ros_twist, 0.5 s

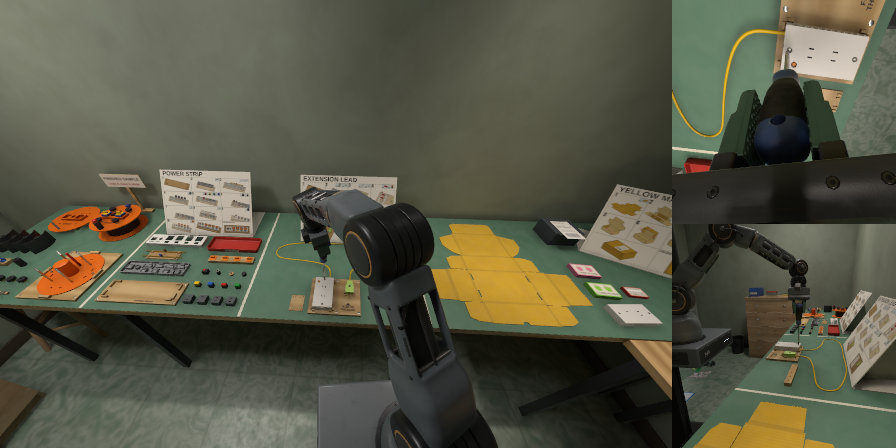R 530 176 204, 3 -17 -99, -98 -21 0, 31. Base. Camera 24 162 745, 75 -4 -65, -6 -100 0

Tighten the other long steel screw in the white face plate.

twist: {linear: {x: -0.002, y: -0.002, z: 0.000}, angular: {x: -0.01, y: -0.01, z: -2.04}}
gripper: {position: 0.022}
cmd_vel: {linear: {x: 0.000, y: 0.000}, angular: {z: 0.000}}
